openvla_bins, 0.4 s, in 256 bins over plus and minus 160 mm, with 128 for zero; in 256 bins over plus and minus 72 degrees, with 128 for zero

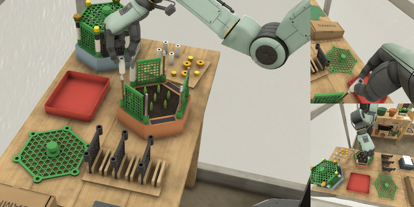R -97 -134 1332, -5 81 58, -96 12 -24, 3, tips 20 41 148, 22 71 150, 8 54 76, -14 52 67. Camera 1038, 3 -75 -67

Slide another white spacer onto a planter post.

128 134 133 127 126 130 0 128 128 128 128 128 128 128 128 128 128 128 128
